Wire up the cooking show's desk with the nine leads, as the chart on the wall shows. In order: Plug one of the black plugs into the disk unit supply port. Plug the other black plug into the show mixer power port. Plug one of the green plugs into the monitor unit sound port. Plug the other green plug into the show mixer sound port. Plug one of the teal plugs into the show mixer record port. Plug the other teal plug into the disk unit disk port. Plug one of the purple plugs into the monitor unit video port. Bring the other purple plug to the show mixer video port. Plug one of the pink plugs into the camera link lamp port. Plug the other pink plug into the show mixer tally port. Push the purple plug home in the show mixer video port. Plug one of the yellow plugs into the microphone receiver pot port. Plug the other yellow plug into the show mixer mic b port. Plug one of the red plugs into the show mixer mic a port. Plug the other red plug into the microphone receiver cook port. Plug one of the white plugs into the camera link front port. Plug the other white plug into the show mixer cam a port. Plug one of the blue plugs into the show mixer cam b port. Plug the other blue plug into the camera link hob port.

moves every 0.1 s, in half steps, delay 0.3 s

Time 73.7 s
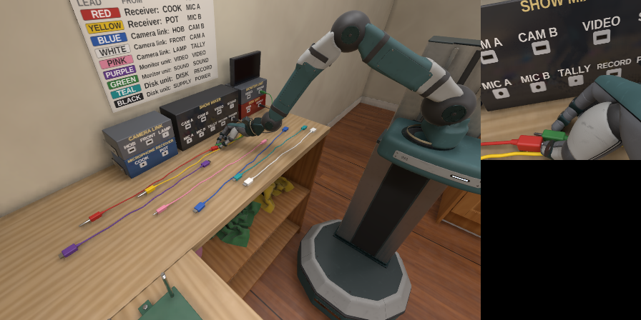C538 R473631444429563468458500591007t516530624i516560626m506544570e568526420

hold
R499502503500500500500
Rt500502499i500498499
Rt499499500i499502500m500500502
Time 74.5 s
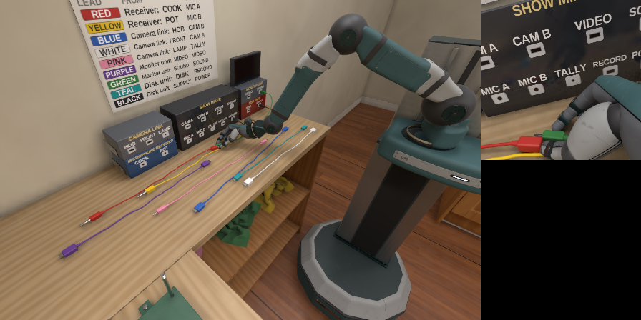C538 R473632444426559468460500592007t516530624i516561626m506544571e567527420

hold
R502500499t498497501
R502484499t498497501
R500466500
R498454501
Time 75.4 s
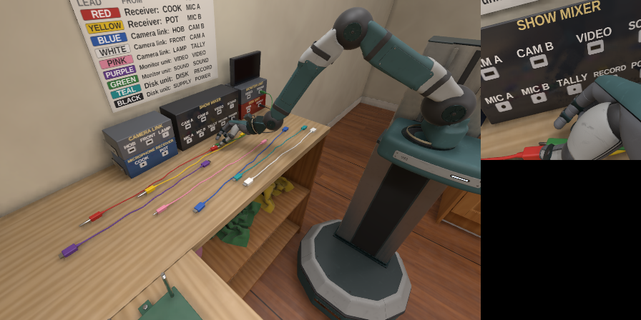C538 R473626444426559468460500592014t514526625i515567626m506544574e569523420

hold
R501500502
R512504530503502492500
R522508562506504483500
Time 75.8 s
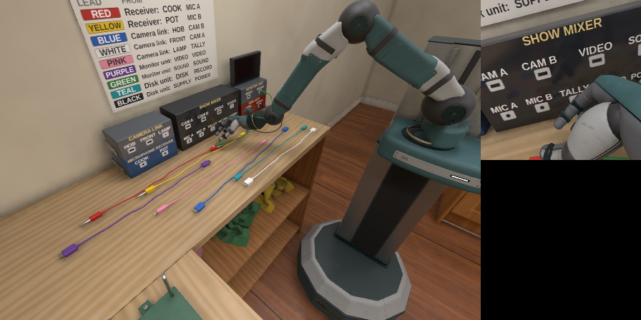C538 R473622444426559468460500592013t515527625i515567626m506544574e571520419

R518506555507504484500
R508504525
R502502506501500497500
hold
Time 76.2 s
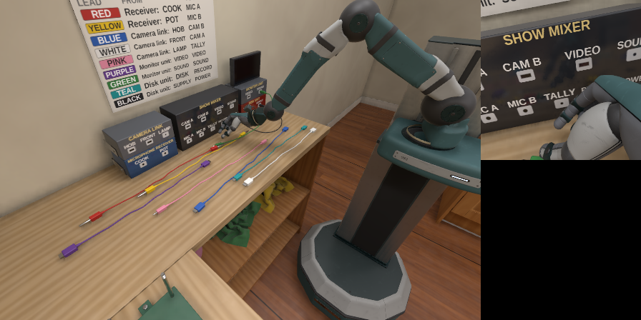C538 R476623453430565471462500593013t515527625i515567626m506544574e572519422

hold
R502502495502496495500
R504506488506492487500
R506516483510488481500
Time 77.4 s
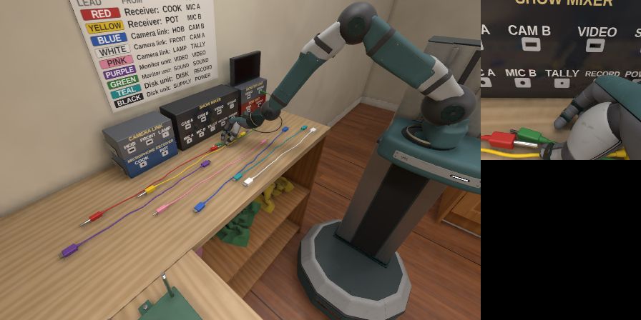C538 R478631450445578470453500588013t515527625i515567626m506544574e571521422

R480500488500498500500
R484500491501498502500t500500499
R489500494501498502500
R494500496t500499499
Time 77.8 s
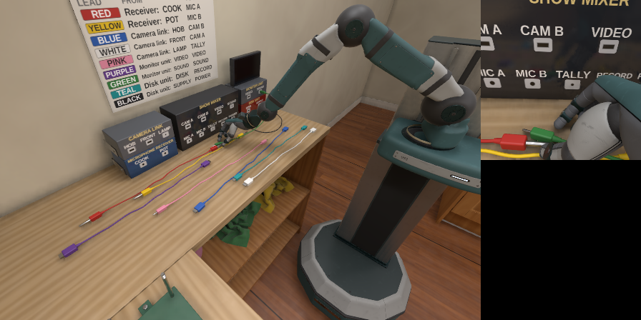C538 R474631448446578469451500587013t515527625i515567626m506544574e570523421

R497500497
Rt500502501i500495500
Rt500503501i501494500
Rt500504501i501494500
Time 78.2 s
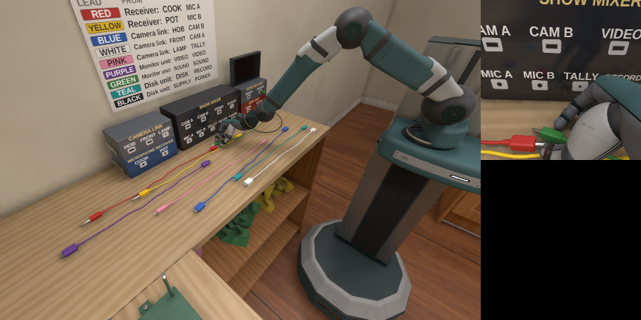C538 R472631446445578469450500587013t515527624i515567626m506544574e569524421

Rt500506500i501494500
Rt499504500i500494500
Rt500505499i500496499
Rt500506498i501495498m500499498
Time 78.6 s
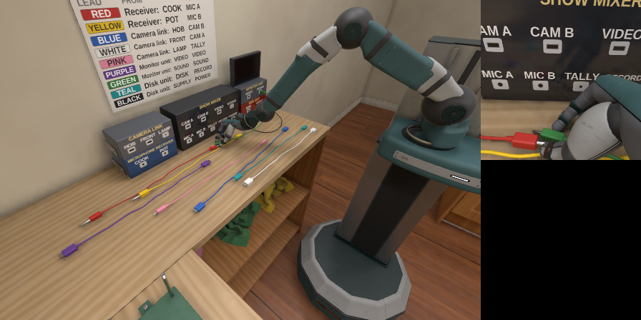C538 R472631446445578468450500586008t516529625i516561626m506544574e569524420

hold
Rm500500497
Ri500496499
hold
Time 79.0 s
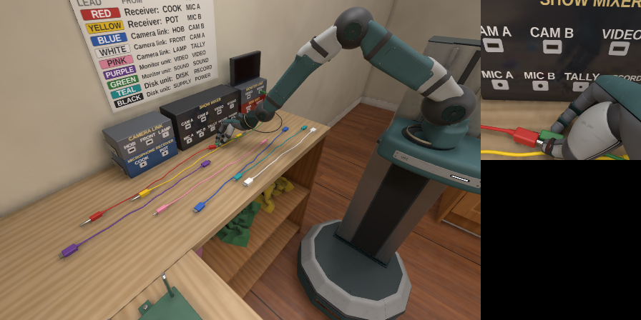C538 R472631446445578468450500586002t516533624i516557625m506544573e569524420

R504502499495506510500
R506504498489514521500
R507506497486516529500
R507506495485516532500
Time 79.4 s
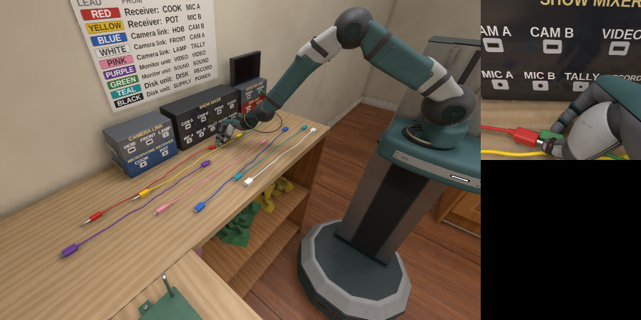C538 R472631446444577468450500587002t516533624i516557625m506544571e569524420

R505504496489510521500
R501502497495504509500
hold
hold
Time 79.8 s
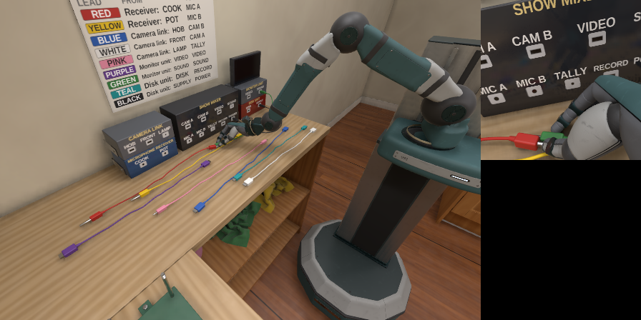C538 R473631446427561468460500592002t516534624i516558626m506544571e568526421

R500502500
R500496500t499507499i501492498m500500499
R503474501498502501500t500511497i502488496m500500497
R504450505496504501500t500512497i502487496
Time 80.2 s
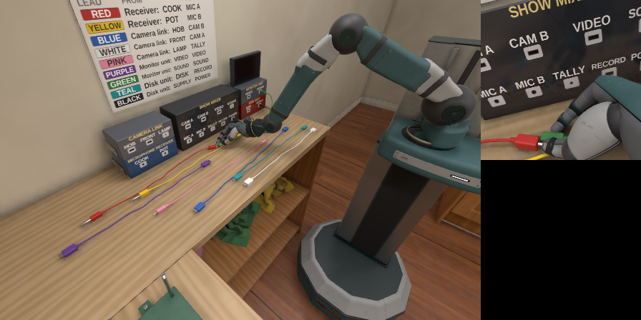C538 R473631445426559468461500592002t516534624i516558626m506544571e567527421

R512434515487510501500t501512496m500500497
R518432523477516501500m500500497
R524452529470522499500m500500497
R526476533468524500500t501507498m500500497
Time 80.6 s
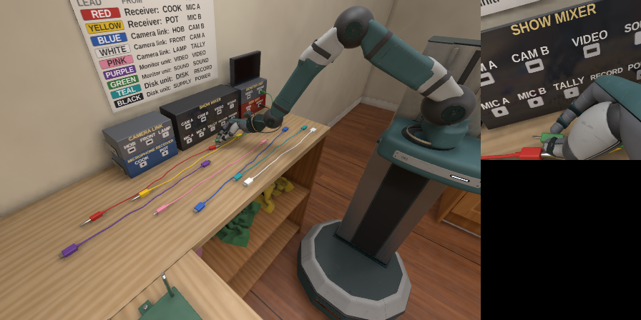C538 R473624446425558468463502593000t515535624i516555625m506544568e569523420

R527488535466526501500t500499502i500500502m500499509
R528492534466528501500t500500502
R529492536468528502500t500502501
R528492534470528501500t501504500
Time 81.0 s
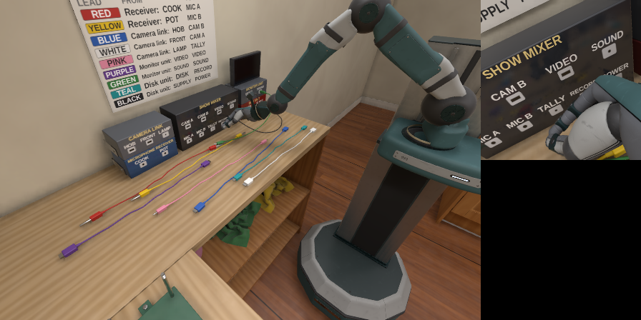C538 R478615453419550469478524595000t515540623i517550624m507544565e576514421

R522494530474524499500t501506498i501495498m500501499
R513498516t501505498m500500497
R504500505496504500500m500500497
Ri500496499m500500497
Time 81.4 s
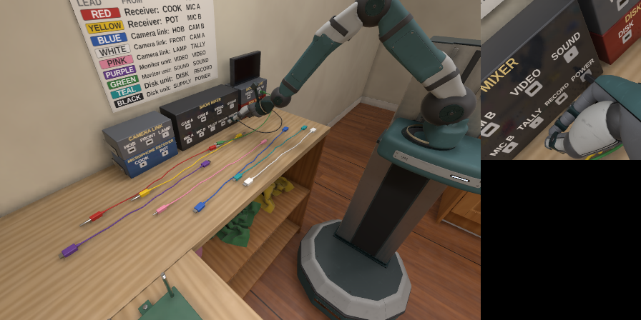C538 R484613460413543475497546589000t515540625i517552626m507543574e580511422

Rm500500497
hold
Rt500499500i500501500m500500501
Rt500492500i499509500m500500504
Rt500489500i498516501m500500505
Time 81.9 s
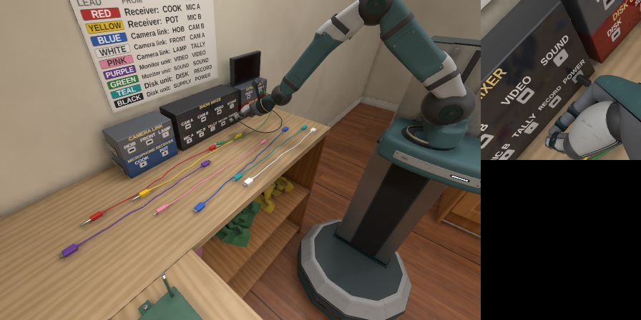C538 R485613461412542477501549587000t515540624i517551625m507543569e581510423

Ri499512500
Rt500494500
hold
hold
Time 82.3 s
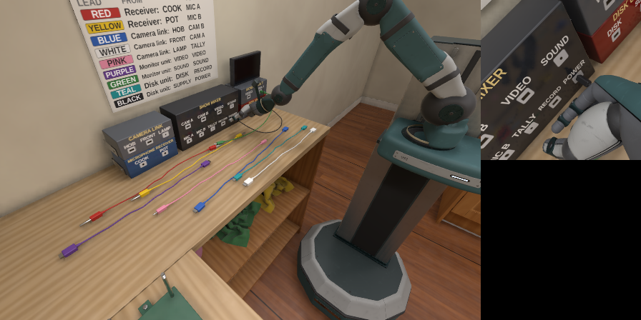C538 R485613461412542477500549587006t515532624i515562626m507543574e581510423

R506496500t500498500i499502500
R530484499500502500500
R546474497504500499500
R534480493520484490500i500501500
R503496490535466480500
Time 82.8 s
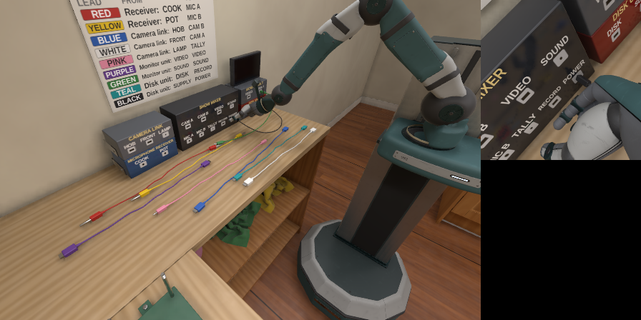C538 R485613461412542477501549587011t515528624i515566625m507543574e581509423

R470516488544456474500
R447528484546450475500
R438532484548448475500
R440534483547450477500
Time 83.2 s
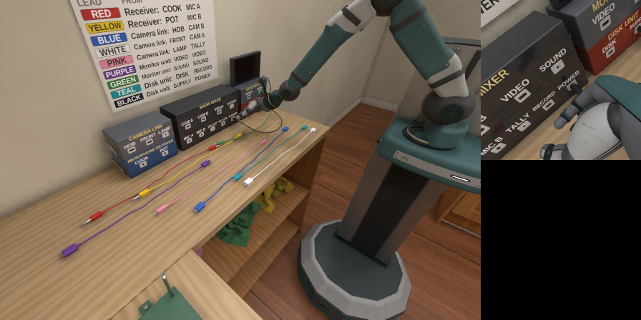C538 R492610460419552474493537593013t515527624i515567625m507543574e586505422

R454536486536462484500
R468534491523474489500
R485520495511488496500
R495506498
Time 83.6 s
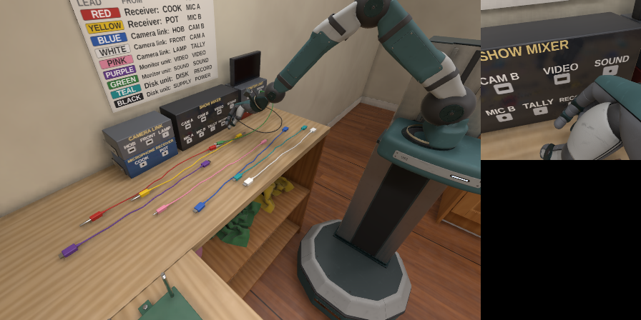C538 R480617457442575470462508592013t515527624i515567625m507543574e578512422

R500502500500500500500
R500500500
hold
hold
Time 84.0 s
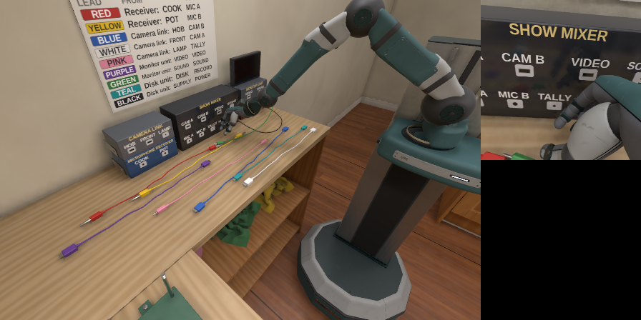C538 R476622455449581472452500588013t515527624i515567625m507543574e575517423

hold
R499500498
hold
hold
R501500497
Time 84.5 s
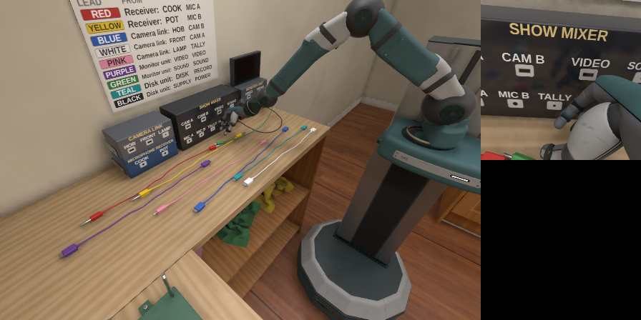C538 R476622455449581472452500588013t515527624i515567625m507543574e575517423

R505506490501500502500
R510512481499498503500
R510524477
R507532480499498503500
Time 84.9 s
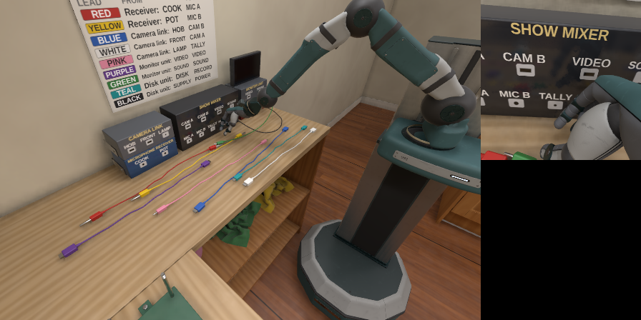C538 R476622455449581471452500588013t515527624i515567625m507543574e575517422

R504532488
R500524494
R495514493
R488504492500498500500
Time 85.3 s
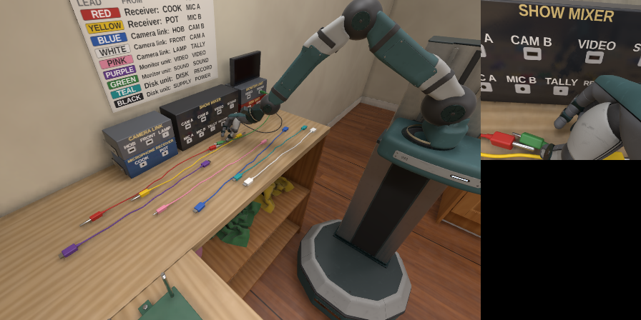C538 R478628451448580471451500587013t515527624i515567625m507543574e573518422

R483500490
R480500487500496500500
R480500488
R486500492
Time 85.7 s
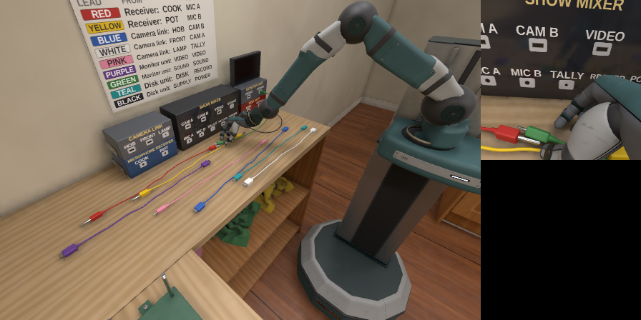C538 R477630449448580470450500587013t515527624i515567625m507543574e571521422

hold
R497498499500500500500t500505500i500495500
hold
Ri500495500
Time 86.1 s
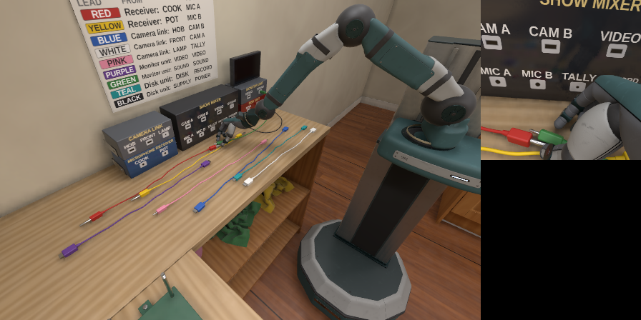C538 R473630447449580469448500586013t515527624i515567625m507543574e570522421

Rt500504500i500495500
Rt500504500i500495500
Rt500504500i500495500
Rt500504500i500499500
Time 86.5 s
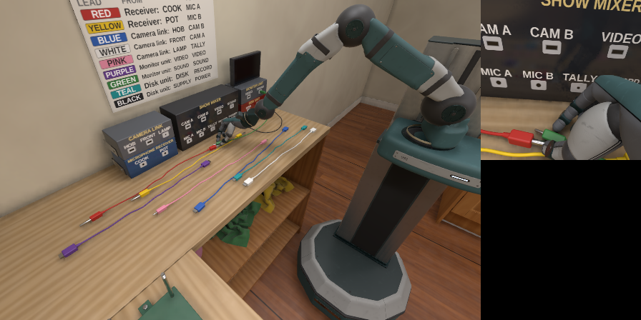C538 R473630447449580469448500586006t515531624i515562626m507543574e570522421

Rt500501500i500498499
Rt501502499i501495498m500500499
R503502497497506508500t500501499i501495499m500500497
R505502496491510516500t500503499
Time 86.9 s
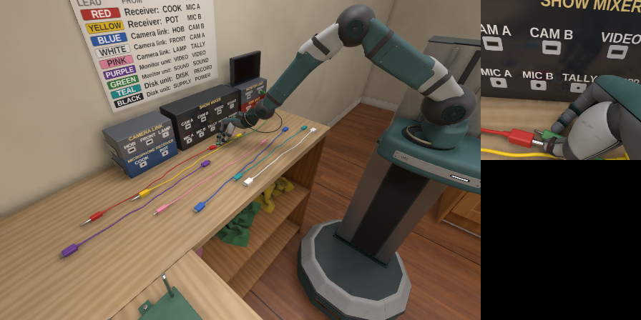C538 R473630447449580469448500586001t515535625i516559626m507543574e570522421

R507504495486516525500m500500498
R507506497484518530500
R506506498488514529500t500501500m500500499
R504506499491510521500
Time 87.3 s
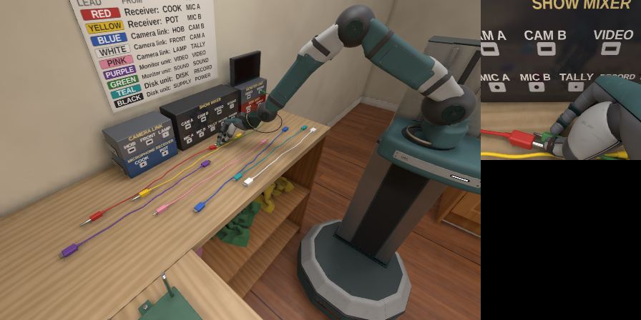C538 R473630447441574469453500588000t515536624i516555625m507543572e570523421

R502504499494504511500
hold
hold
R500502500500500500500
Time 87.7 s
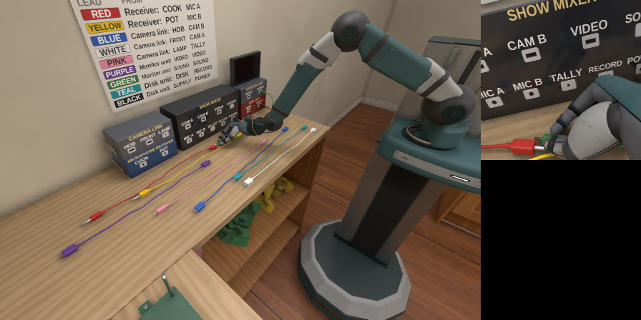C538 R474630446426560469461500592000t515536624i516555625m507543571e568526421

Ri500499500
Rt500499500i500501500
Rt500496500i500503500
Rt500494500i499506500
Rt500491500i499512500m500500502
Ri499512499
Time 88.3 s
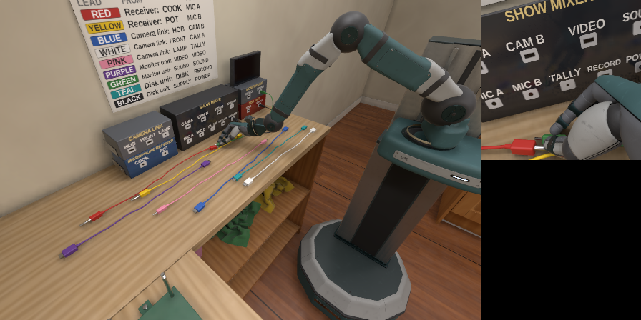C538 R474630446425559469462500592000t515536624i516555625m507543571e568526421

Ri499506500m500500502
R500496500t500499500i499500500m500500502
R500480500
R500462500
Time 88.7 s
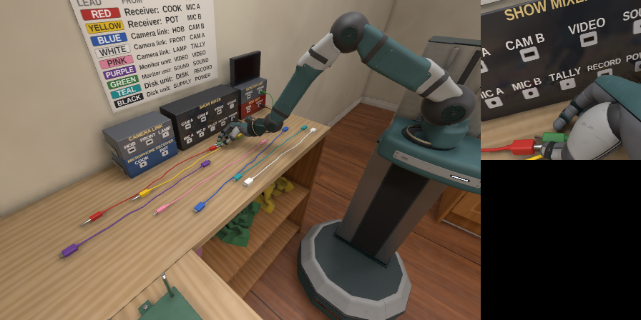C538 R474631446426559469461500592012t515528624i516566625m507543572e568526421

R500454500
R500456500
R500472500
hold
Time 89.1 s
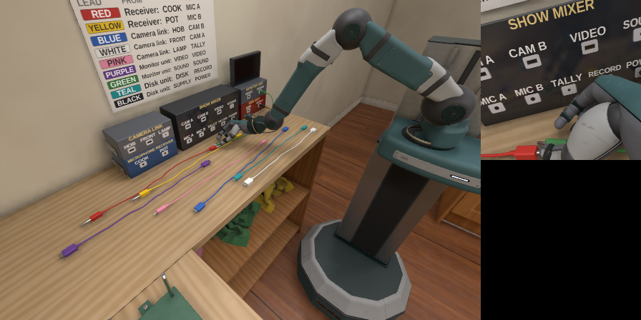C538 R474626446425559469462500592013t515526624i515567625m507543574e569523421

hold
hold
hold
R504500516508496486500
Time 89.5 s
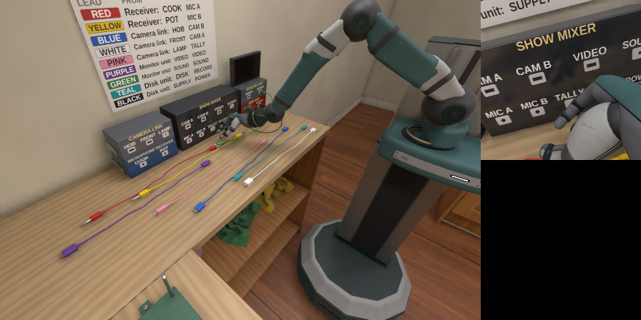C538 R474620446426559469462500592013t515527624i515567625m507543574e572519420

R507502534516490470500
R508502542518488463500
R509504539515488466500
R508502525509492479500
hold
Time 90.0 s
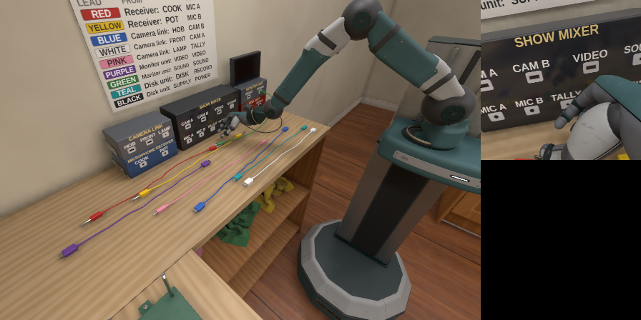C538 R475621450433568470458499591013t515527624i515567625m507543574e573518421

hold
hold
hold
hold
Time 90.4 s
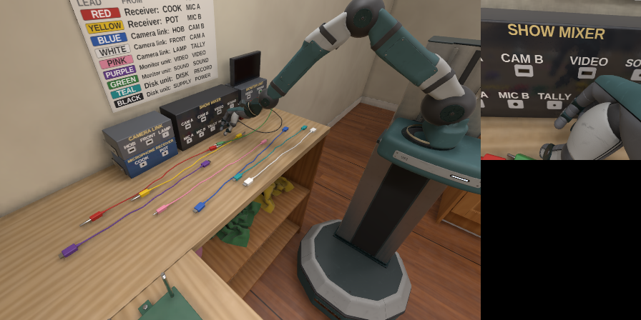C538 R477622455447580472453500588013t515527624i515567625m507543574e575517423

R503508492499502503500
R508518482496502506500
R508530477495504509500
R507538480497504508500
R504534488498502505500
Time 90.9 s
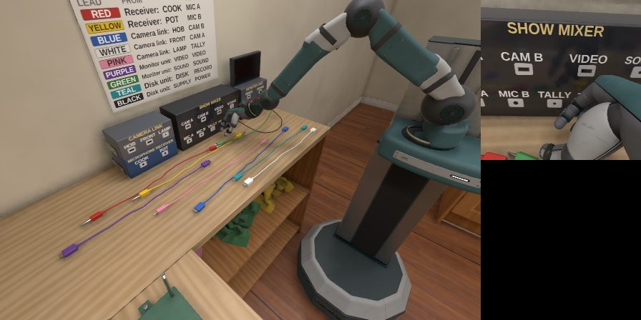C538 R477623454445579471454500589013t515527624i515567625m507543574e575517423

R502528495
R494514496
R488506492500498500500
R481500490500496500500
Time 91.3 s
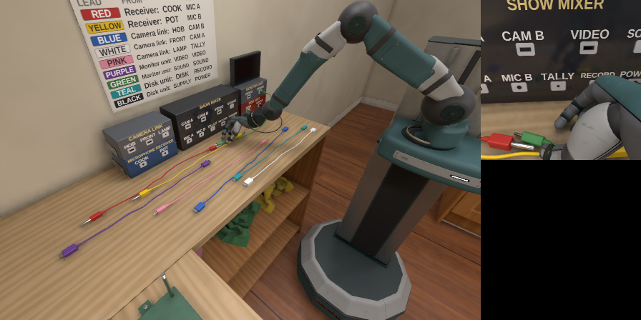C538 R478630451441575470455500589013t515527624i515567625m507543574e572521422

R479500489
R481500490500498500500t500502500i501498500m499500500
R486500492500498500500m500500498
R491500495m500500497
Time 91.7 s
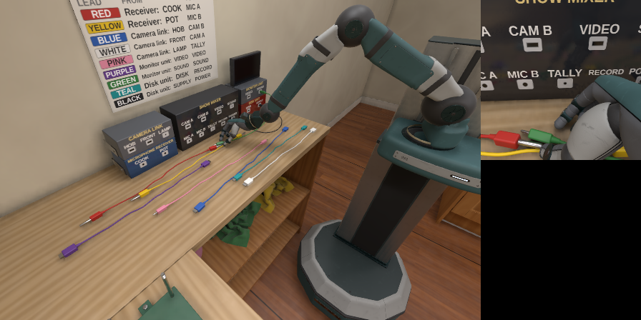C538 R475631449442575469454500589013t515527624i515567625m507543574e570523422

Rt500499500i500501500m500500501
Ri499502500
Rt500503500i500497500
hold
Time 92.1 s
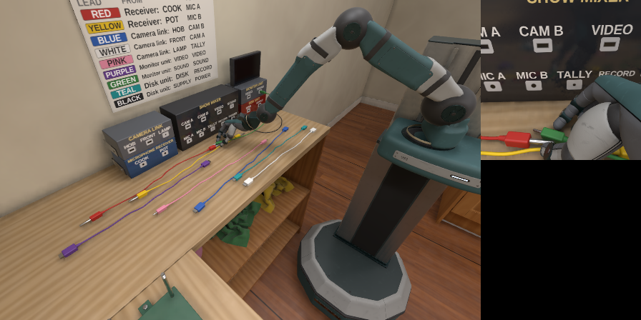C538 R473632448442575469453501588010t515528624i516565625m507543572e569524421

Ri500496500
Rt500503500i500496500
Rt500503500i500496500
Rt499500500i500499500
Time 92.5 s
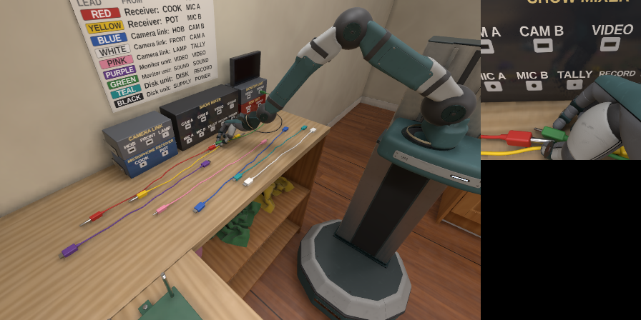C538 R473632448442575469453501588007t516530624i516563625m506543574e569524421

Rt500503499i500497499m500500498
hold
Rm500500497
hold
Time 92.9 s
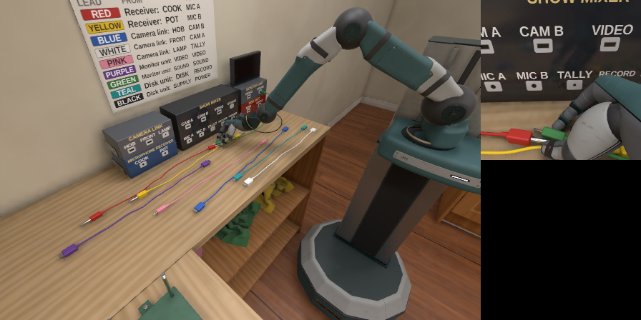C538 R473631448442575469453501588006t515531624i516561626m506543574e569524421

hold
Rm500500499
hold
hold
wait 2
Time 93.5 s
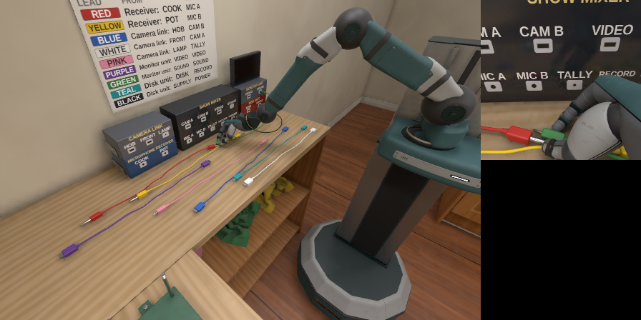C538 R473631448442575469453501588004t516533624i516560625m506544571e569524421

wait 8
R500500500501500502500
R504502499496506512500
R507504497489512521500
R507504495487514527500
R505504496489512526500
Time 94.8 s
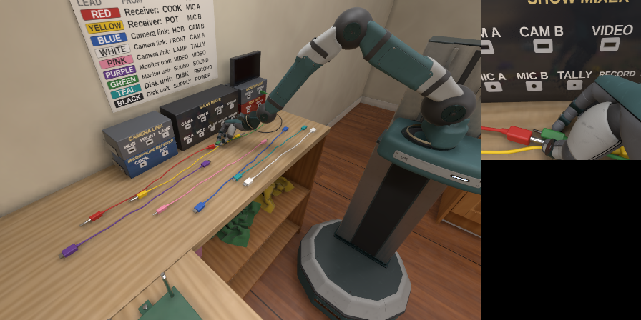C538 R473631448442575469453500588004t516533624i516560625m506544571e569524421

R503502497493506516500
R501502497496502506500
hold
R500500500
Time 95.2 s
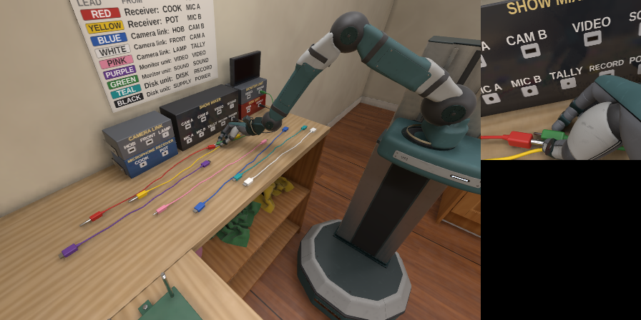C538 R474632447427561469461500592003t516533623i516560625m506544571e568527422

Ri500498500
Rt500505499i501494498m500500499
Rt500509498i501491497m500500497
R501482502500500500500t501509498i502490497m500500497
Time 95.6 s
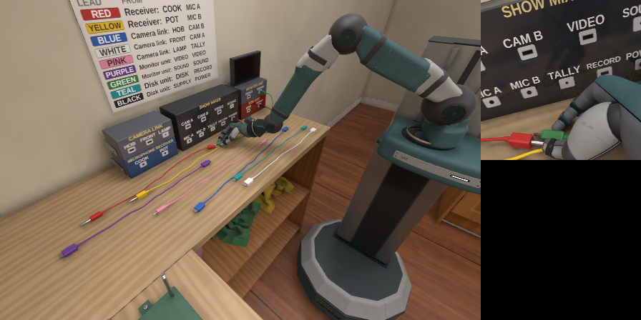C538 R474632447425559469462500592003t516533623i516560625m506544571e567527422

R501456502498502501500m500500497
R508434510489508500500t500506498i501493498m500500497
R516428519478514500500t500502499i500497499m500500497
R522444528472520500500m500501498
